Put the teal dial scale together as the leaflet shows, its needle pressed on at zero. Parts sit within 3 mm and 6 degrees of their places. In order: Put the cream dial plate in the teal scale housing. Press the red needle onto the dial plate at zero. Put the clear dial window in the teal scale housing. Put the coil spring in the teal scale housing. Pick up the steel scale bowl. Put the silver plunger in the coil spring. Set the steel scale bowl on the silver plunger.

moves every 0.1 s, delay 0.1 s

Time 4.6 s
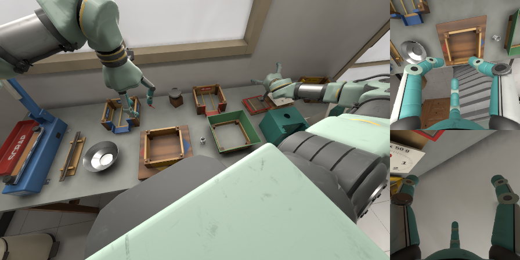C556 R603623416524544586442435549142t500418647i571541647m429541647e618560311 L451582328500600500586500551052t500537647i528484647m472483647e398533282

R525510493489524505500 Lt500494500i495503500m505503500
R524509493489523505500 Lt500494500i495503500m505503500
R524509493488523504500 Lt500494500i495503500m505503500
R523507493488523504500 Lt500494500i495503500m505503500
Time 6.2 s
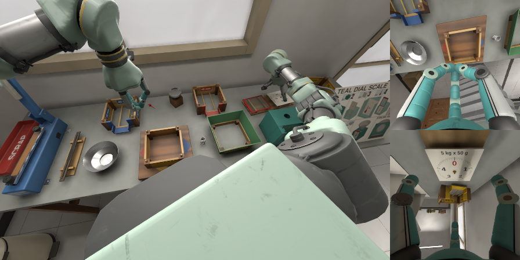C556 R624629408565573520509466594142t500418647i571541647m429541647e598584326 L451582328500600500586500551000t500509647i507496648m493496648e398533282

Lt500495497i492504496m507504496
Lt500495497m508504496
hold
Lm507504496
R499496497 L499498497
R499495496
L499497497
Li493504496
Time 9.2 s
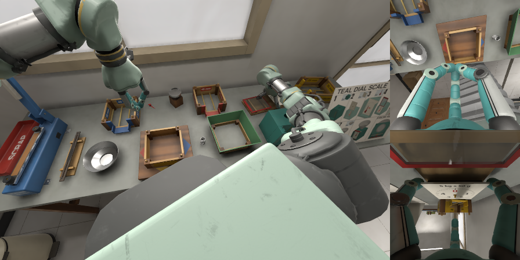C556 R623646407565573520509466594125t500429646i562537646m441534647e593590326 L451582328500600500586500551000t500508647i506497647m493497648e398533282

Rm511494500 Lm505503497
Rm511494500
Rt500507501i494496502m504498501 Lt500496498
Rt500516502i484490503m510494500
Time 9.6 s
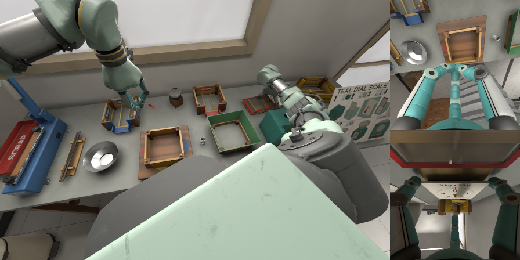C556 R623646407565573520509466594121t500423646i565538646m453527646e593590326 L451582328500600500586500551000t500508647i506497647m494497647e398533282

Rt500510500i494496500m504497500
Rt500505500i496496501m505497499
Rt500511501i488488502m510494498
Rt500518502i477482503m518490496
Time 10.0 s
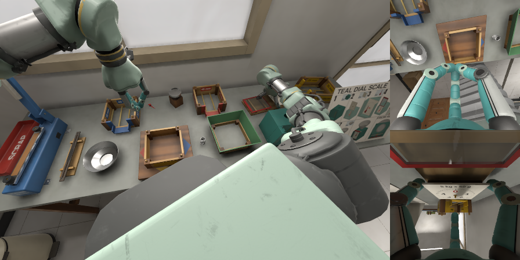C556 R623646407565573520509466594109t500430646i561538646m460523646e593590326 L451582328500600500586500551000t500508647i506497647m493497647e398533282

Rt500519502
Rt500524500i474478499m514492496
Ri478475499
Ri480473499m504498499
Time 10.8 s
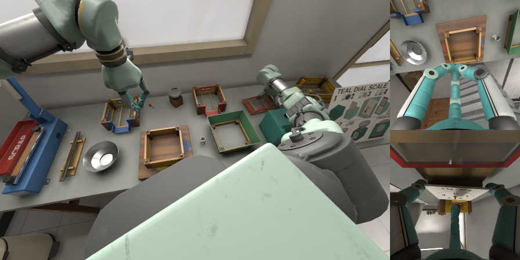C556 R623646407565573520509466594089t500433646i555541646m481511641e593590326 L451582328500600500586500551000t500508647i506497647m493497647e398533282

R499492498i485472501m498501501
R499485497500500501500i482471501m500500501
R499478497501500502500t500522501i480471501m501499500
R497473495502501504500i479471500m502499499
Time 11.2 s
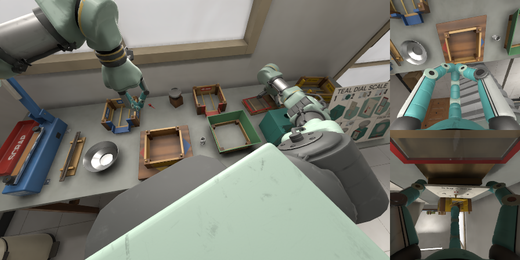C556 R623644407565573520509466594091t500434646i558540646m480512643e594590326 L451582328500600500586500551000t500508647i506497647m493497647e398533282

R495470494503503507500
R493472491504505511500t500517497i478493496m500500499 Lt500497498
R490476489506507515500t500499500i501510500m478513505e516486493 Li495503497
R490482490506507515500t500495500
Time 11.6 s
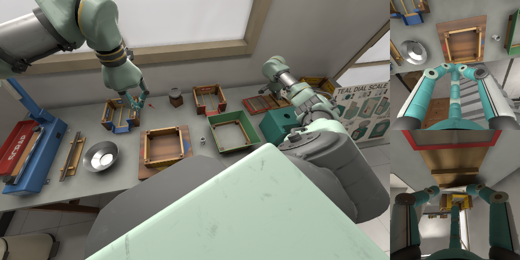C556 R622636406559578521515464592048t500460646i531514645m480511642e598587324 L451582328500600500586500551000t500508647i506497647m494497647e398533282

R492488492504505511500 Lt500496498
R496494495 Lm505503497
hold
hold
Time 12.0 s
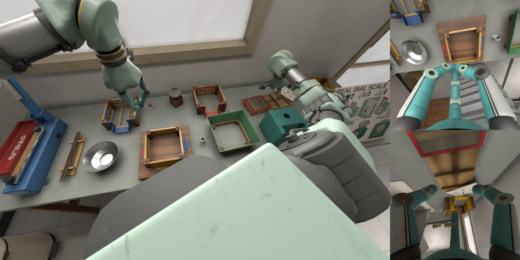C556 R619633404551583521524462589077t500453647i540523647m460523647e602583322 L451582328500600500586500551000t500509647i506497647m494497647e398533282

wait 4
R499498498t500498501i502501501m498501501
Rt500490502i509505502m491505502
Rt500479503i519511502m483510502
Rt500472500i522513500m475514499
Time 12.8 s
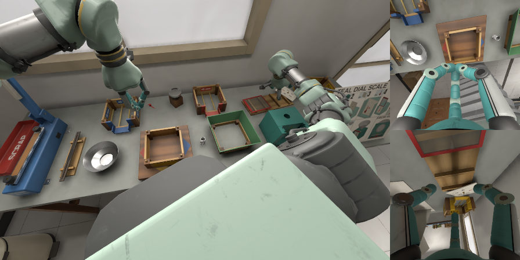C556 R619633404551583521524462589085t500449648i544525648m456525648e603583322 L451582328500600500586500551000t500509647i506497647m494497647e398533282

Ri521512498m482510499
Rt500488498m487508498
Rt500493498m494504498
Rt500495498m497502499
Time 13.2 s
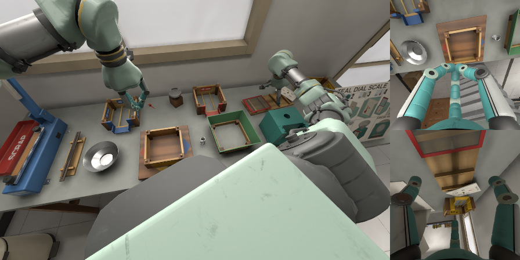C556 R619633404551583521524462589142t500422648i569540647m432539648e602583322 L451582328500600500586500551000t500509647i506497647m494497647e398533282

Rt500497499
R499497498500501501500t500501500
R496496498501502502500t500501501 Lm504503497
R491494498502505505500t500501500 Li496503497
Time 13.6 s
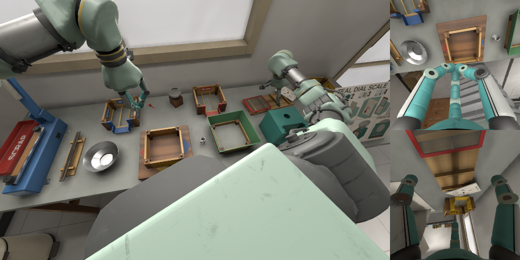C556 R619633404551583521524462589142t500417646i570541647m429541647e602583322 L451582328500600500586500551000t500509647i506497647m494497647e398533282

R485492497503508508500
R480489497503512511500
R475487497503515514500
R472486497503517515500
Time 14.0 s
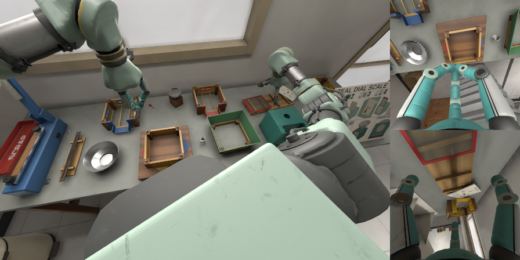C556 R615631404546586520534462586142t500418646i570541647m429541647e602584323 L451582328500600500586500551000t500508647i507497647m493497647e398533282

R470486497503518516500
R470485497503518516500
R470485497502519516500
R470486497502519516500
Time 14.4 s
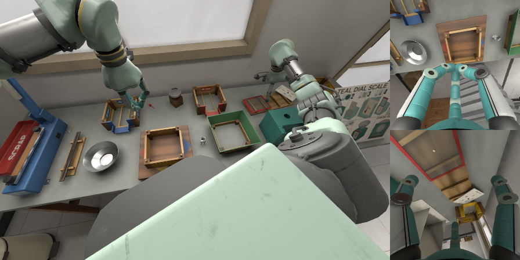C556 R606627403534593515555467577142t500418646i570541647m429541647e598584326 L451582328500600500586500551000t500508647i507497647m493497647e398533282

R470486497501520516500
R470486497500520515500
R470485497499520515500
R470485497498520515500
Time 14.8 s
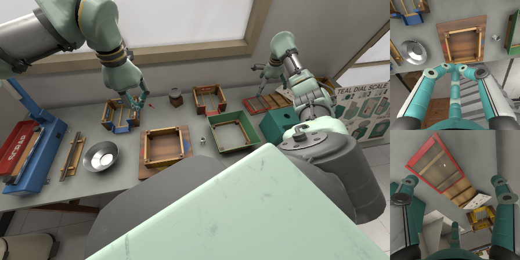C556 R596624403521597511575477562142t500418646i570541647m429541647e595583329 L451582328500600500586500551000t500508647i507497647m493497647e398533282

R470485497498520515500
R470486496497520514500
R470486496496521514500
R470486497495521514500
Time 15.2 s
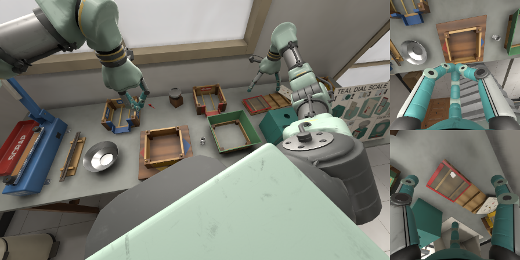C556 R586620402506600505589492544142t500418646i570541647m429541647e593580332 L451582328500600500586500551000t500508647i507497647m493497647e398533282

R470486497495521514500e495484510
R471486497495520513500e498482509 Lm505503497
R474487497495518511500e498484507
R479489497495515509500e496488507
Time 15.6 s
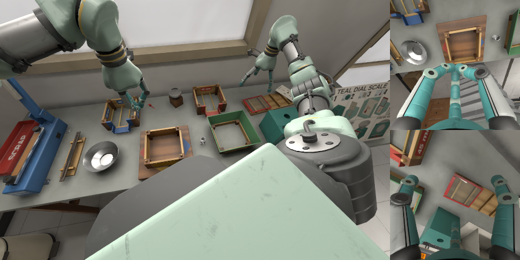C556 R576616402492600500597508523142t500418646i570541647m429541647e592576334 L451582328500600500586500551000t500508647i507497647m493497647e398533282

R484492497496511507500e494494506
R490494497497507505500
R494496498
hold
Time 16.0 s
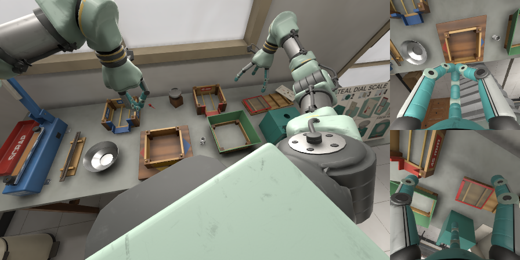C556 R570614402483599497598517508142t500418646i570541647m429541647e592573335 L451582328500600500586500551000t500508647i507497647m493497647e398533282

R499498498
hold
hold
B499498500
B496493502
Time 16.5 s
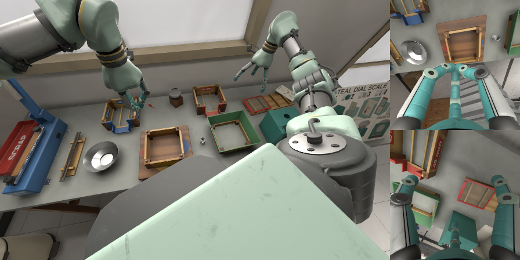C556 R570614402482598496598518507142t500418646i570541647m429541647e592572336 L451582328500600500586500551000t500508647i507497647m493497647e398533282

B492485504
B488476505
B484468506
B481461508
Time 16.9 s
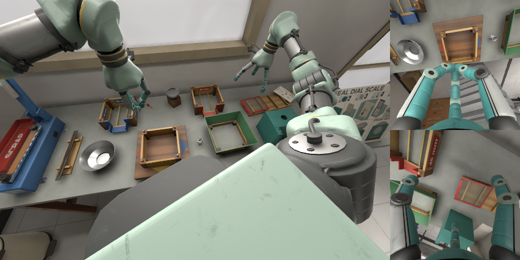C556 R571613402483598497598518507142t500418646i570541647m429541647e592572335 L452582328501600500586500551000t500508647i507497647m493497647e399533282

B477454510
B475448512
B472444513
B471441513
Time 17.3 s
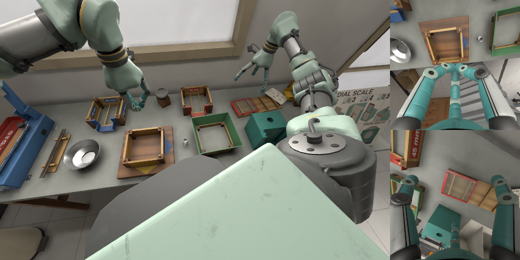C556 R570613402482598496598518507142t500418646i570541647m429541647e590572335 L451582328500600500586500551000t500508647i507497647m493497647e396533282

B469438513
B469437514
B469437514
B469438513
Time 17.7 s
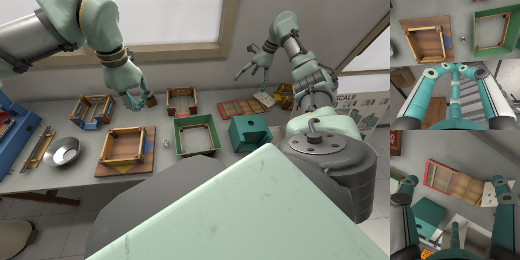C556 R570614402482598496598518507142t500418646i570541647m429541647e589572335 L451582328500600500586500551000t500508647i507497647m493497647e395533282

B470439513
B472443513
B474447512
B477453510
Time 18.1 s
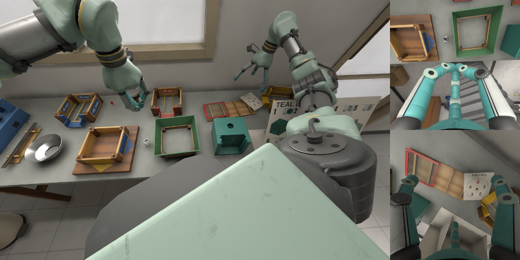C556 R569614402482598496598518507142t500418646i570541647m429541647e588572335 L450582328500600500586500551000t500508647i507497647m493497647e394533282

B480459509
B483467507
B487474506
Li495503497 B491482504
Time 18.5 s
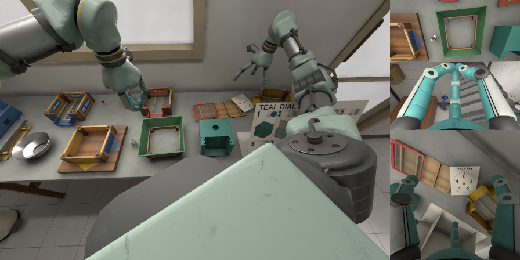C556 R569614401482598496598518507142t500418646i570541647m429541647e589572335 L450582328500600500586500551000t500508647i507497647m493497647e395533281

B495491502
hold
hold
hold
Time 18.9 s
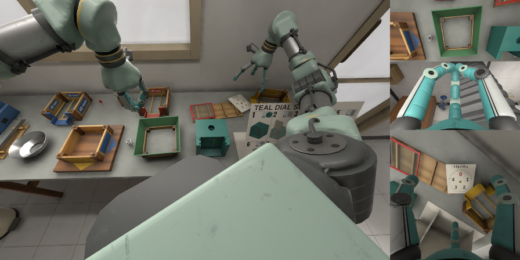C556 R569614401482598496598518507142t500418646i570541647m429541647e591572336 L450582328500600500586500551000t500508647i506497647m493497647e397533281

hold
hold
R501499498
L500499498
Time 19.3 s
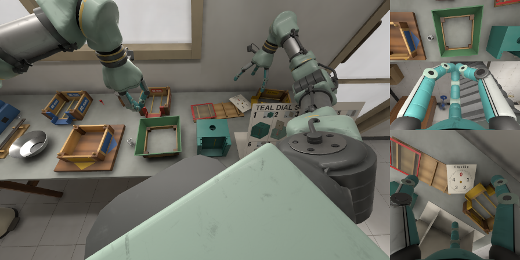C556 R570614402482598496598518507142t500418646i570541647m429541647e592572336 L451582328500600500586500551000t500508647i506497647m493497647e398533282

L498499498
hold
hold
hold
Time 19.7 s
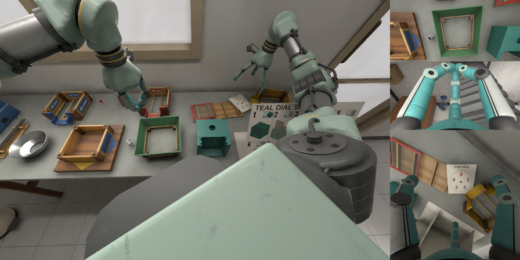C556 R569614401482598496598518507142t500418646i570541647m429541647e592572336 L451582328500600500586500551000t500508647i506497647m493497647e398533282

hold
hold
Re499496502
Re503490501
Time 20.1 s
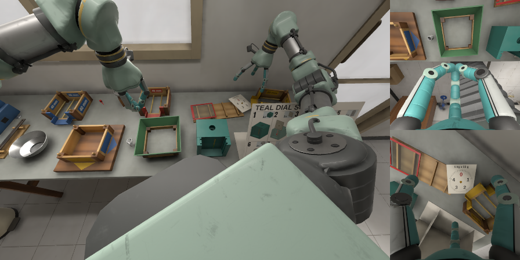C556 R569614401482598496598518507142t500418646i570541647m429541647e592572336 L451582328500600500586500551000t500508647i506497647m493497647e398533282

Re506483501
Re506482501
Re505482501
Re504483501
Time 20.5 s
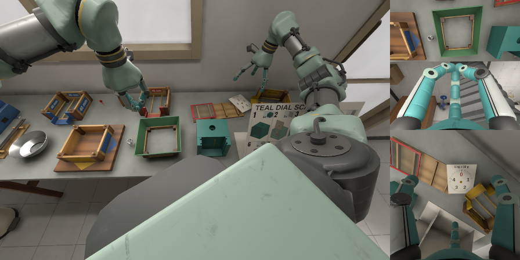C556 R569614401482598496598518507142t500418646i570541647m429541647e594568335 L451582328500600500586500551000t500508647i506497647m493497647e398533282

Re503483502
Re502484502
Re501486502
Re500485503
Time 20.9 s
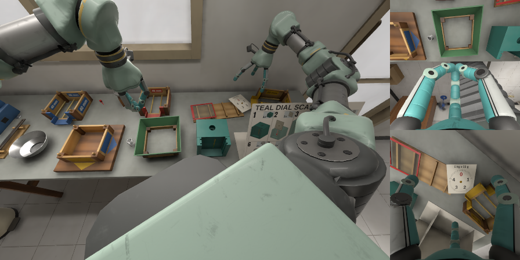C556 R569614402482598496598518507142t500418646i570541647m429541647e596562335 L451582328500600500586500551000t500508647i506497647m493497647e398533282

R500498498e500486502
Re499486503
Re498487504
Re498487503
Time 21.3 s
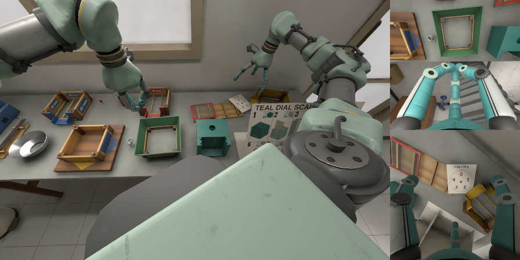C556 R569614401482598496598518507142t500418646i570541647m429541647e597558334 L451582328500600500586500551000t500508647i506497647m493497647e398533282

Re498486503
hold
Re497488504
Re496487504 Le502499501
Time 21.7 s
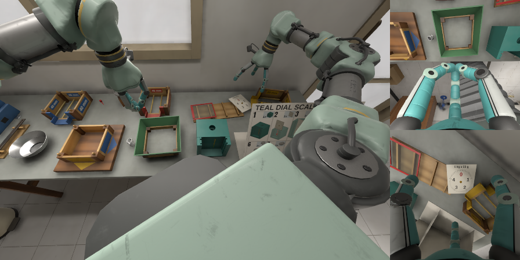C556 R570613402482598497598518507142t500418646i570541647m429541647e598553334 L451582328500600500586500551000t500508647i506497647m493497647e398533282

hold
Re496491504
hold
hold
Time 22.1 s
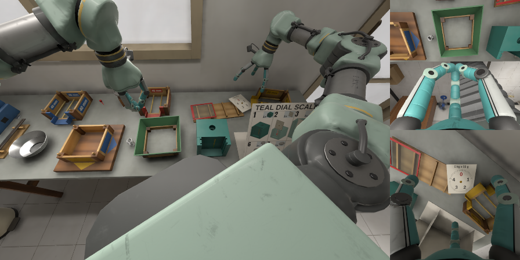C556 R570614401482598497598518507142t500418646i570541647m429541647e598550335 L451582328500600500586500551000t500508647i506497647m493497647e398533282

hold
hold
hold
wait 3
R500504498
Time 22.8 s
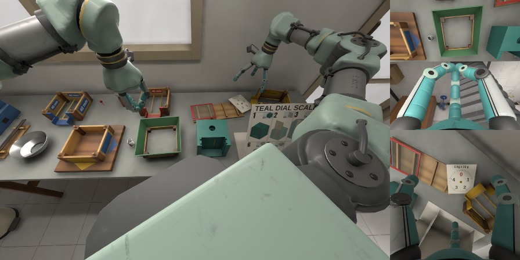C556 R570614402482598497598518507142t500418646i570541647m429541647e598549335 L451583328500600500586500551000t500508647i506497647m493497647e398533282

R500512498
R500525498
R499536498
R499545497
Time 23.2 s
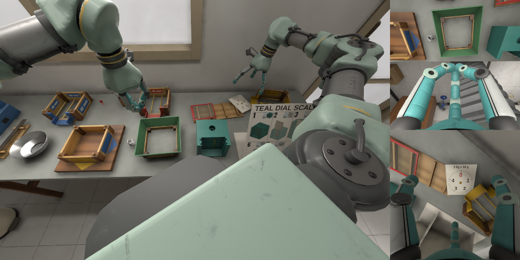C556 R570619402482598497598518507142t500418646i570541647m429541647e598551335 L451583328500600500586500551000t500508647i506497647m493497647e398533282

R499550497
R500551497
R500550498
R500544498
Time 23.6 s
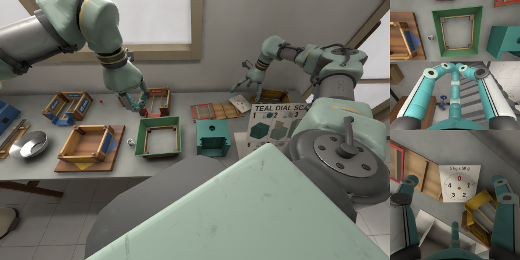C556 R569635401482598496598518507142t500418646i570541647m429541647e595556336 L451583328500600500586500551000t500508647i506497647m493497647e398533282

R500538498
R499529498e487513506
R500522498
R499516498
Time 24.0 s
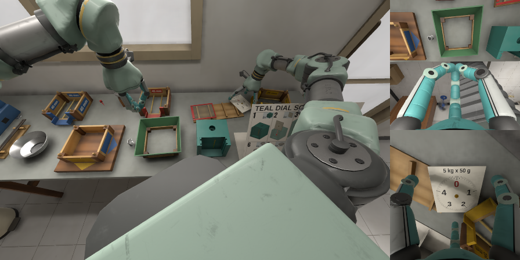C556 R569648401482598496598518507142t500418646i570541647m429541647e592562338 L451583328500600500586500551000t500508647i506497647m493497647e398533282

R500513498
R500510498
R500507498
hold
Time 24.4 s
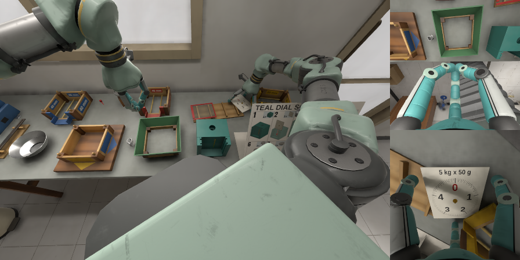C556 R570652401482598497598518507142t500418646i570541647m429541647e590564339 L451582328500600500586500551000t500508647i506497647m493497647e398533282

hold
R499499498
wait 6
Rt500509500i493496500m507496500
Rt500513500i490494500m510494500
